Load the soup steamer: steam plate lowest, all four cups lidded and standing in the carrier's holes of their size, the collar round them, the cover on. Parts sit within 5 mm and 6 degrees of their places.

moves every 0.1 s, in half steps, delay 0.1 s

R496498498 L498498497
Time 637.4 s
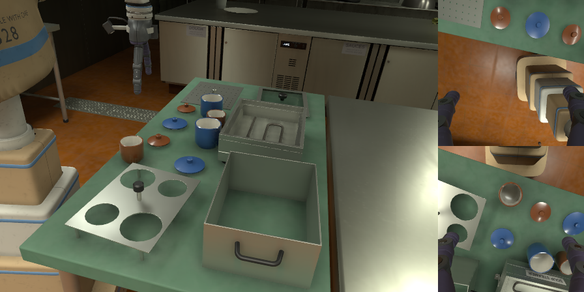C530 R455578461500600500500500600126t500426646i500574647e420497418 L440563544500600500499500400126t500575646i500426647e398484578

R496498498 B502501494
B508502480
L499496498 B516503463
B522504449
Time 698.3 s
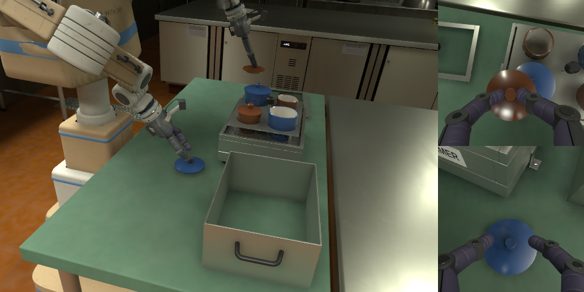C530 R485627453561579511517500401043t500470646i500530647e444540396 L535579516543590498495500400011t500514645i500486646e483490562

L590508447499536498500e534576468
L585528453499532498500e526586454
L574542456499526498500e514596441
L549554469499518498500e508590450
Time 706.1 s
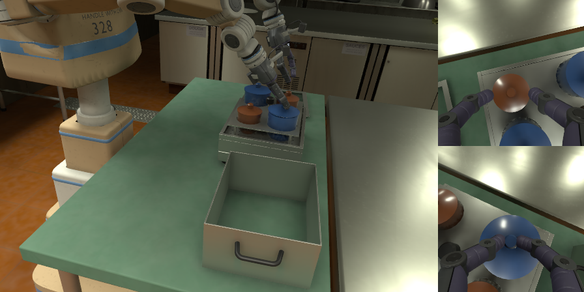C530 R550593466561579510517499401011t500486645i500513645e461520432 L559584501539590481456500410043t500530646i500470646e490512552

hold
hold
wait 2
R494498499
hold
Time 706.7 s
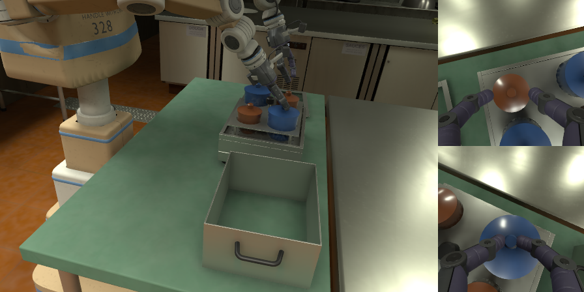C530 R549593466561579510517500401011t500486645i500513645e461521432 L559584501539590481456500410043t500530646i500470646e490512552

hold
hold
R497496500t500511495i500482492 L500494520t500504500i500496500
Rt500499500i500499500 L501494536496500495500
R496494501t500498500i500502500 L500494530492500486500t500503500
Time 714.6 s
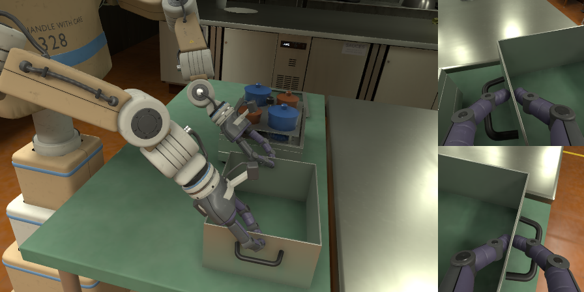C530 R523614360566575501502500400000t500494645i500507646e430532346 L537614425575556465458500409002t500511646i500492647e475542497

Lt500494498i500507497
R497494502 L497494502t500484492i500521488
R497484502500500500500 L497486502t500475485i500533477e504504509
R498468504 L498470504t500474484i500535475
R499440506 L499444506
R497418507 L497418507
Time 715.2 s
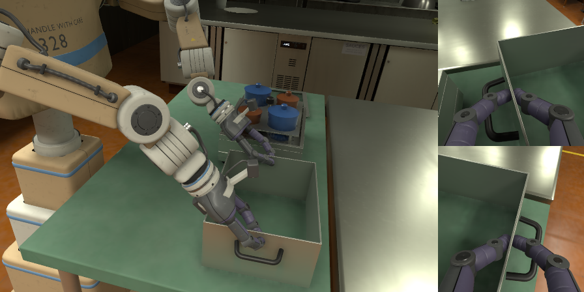C530 R523612360565576501501500400000t500494645i500507646e429530345 L537612425575556465458500409000t500508645i500495645e476541498

R496400515500502500500 L496402515499502498500i500534476
R496392525 L499394526
R496394542 L502396540500502500500
R497400557500502500500 L503400555
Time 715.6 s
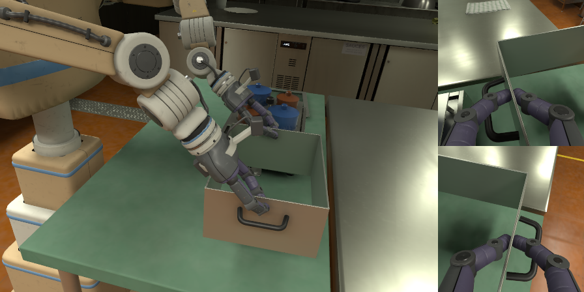C530 R523592362566575500500500400000t500494645i500507646e427519345 L537592427575556464457500410000t500508645i500495645e479528504

R498410573 L503410572498502501500
R498420586500502500500 L502422585
R497436594 L501438593500502500500
R497446598500502500500 L502446598500504500500
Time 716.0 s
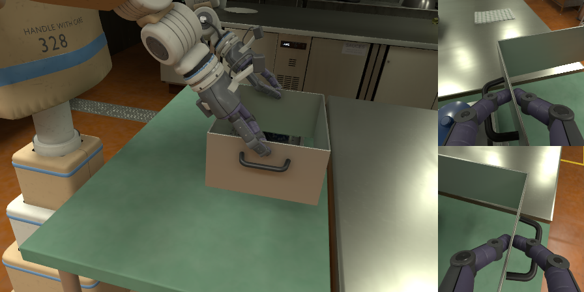C530 R522571379566575499499500400000t500494645i500507646e430506354 L538572444574555463456500410000t500508645i500495645e482513525

R496450604 L502452602
R496454604500502500500 L501456603501502502500
R496456604e527470584 L501458603
R497462594e522476581 L499464594500502500500
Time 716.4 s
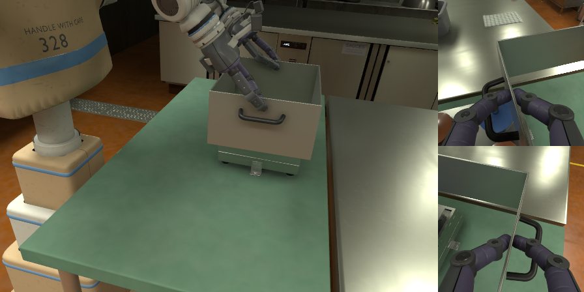C530 R522563399566575498497500400000t500494645i500507646e435500366 L539563463574556462454500411000t500508645i500495645e480509543

R496476577e518490566 L499478577
R496494552e516502545 L499494553
R498500524e509502526 L499498526
Re504502509
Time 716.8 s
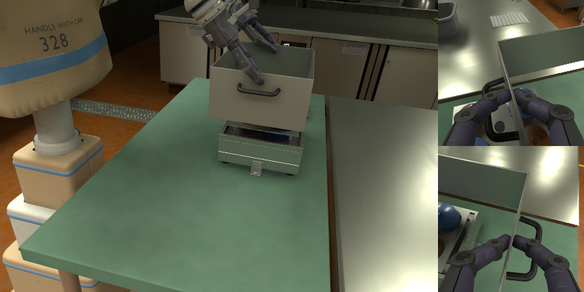C530 R522559416565576497497500400000t500494645i500507646e439497380 L540559481573556461453500412000t500508645i500495645e475509560

R495496496
hold
hold
hold
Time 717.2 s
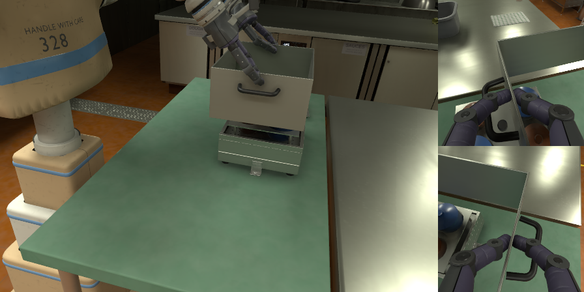C530 R523559416565576498497500400000t500494645i500507646e439497380 L540559481573556461453500412000t500508645i500495645e475509561

L496496498
R495496494 L494496495
hold
R494496495
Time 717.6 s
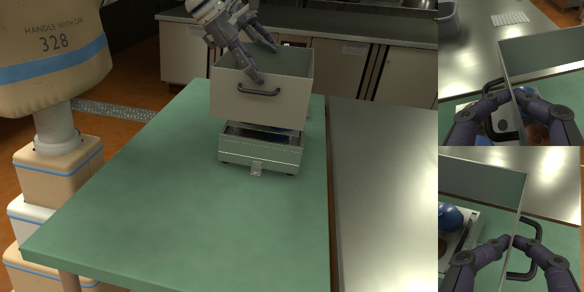C530 R523559416565576498497500400000t500494645i500507646e439497380 L539559481573556461453500412000t500508645i500495645e475509561

hold
hold
B500501500
Li500533477 B500509500
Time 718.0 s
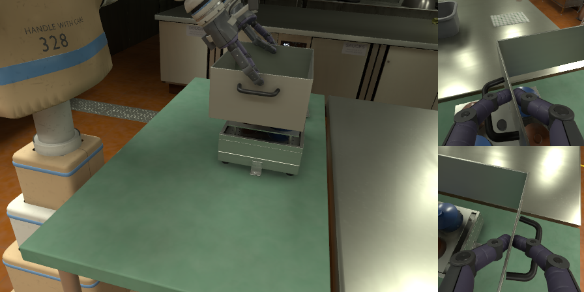C530 R522559416565576498497500400000t500494645i500507646e439497380 L539559481573556461453500412000t500508645i500495645e475509561

B501524500
B501538499
B502548499
B502553500
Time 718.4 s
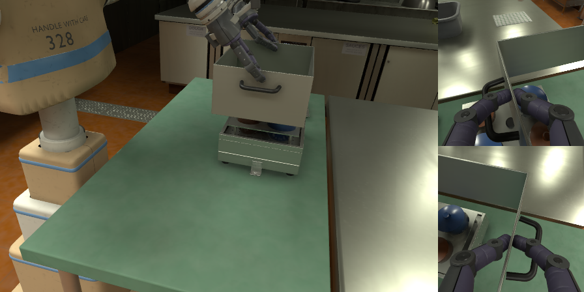C530 R525559424566575498497501400000t500494645i500507646e441497389 L542559489573556461453500412000t500508645i500495645e477509570

B502554500
B502550500
B501541500
B501528500
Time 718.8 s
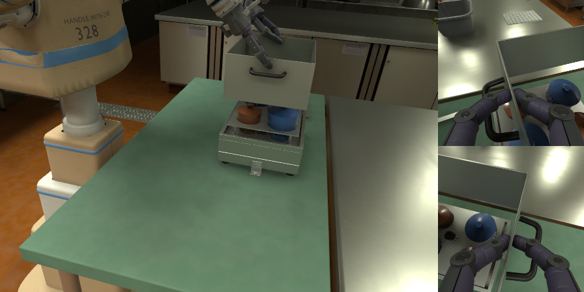C530 R532559448565576498497500400000t500494645i500507646e448497411 L549560513573556461453499412000t500508645i500495645e484509592

B500512500
hold
hold
L497494502
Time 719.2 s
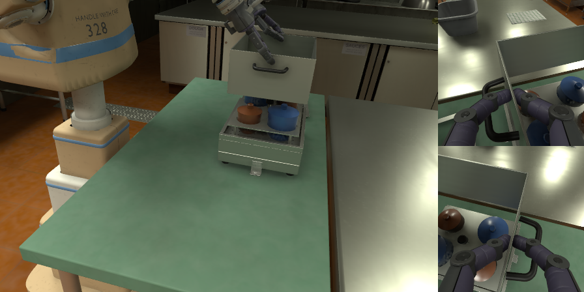C530 R534559454565576498497500400000t500494645i500507646e449497417 L551559519573556461453500412000t500508645i500495645e487508598

hold
hold
hold
hold
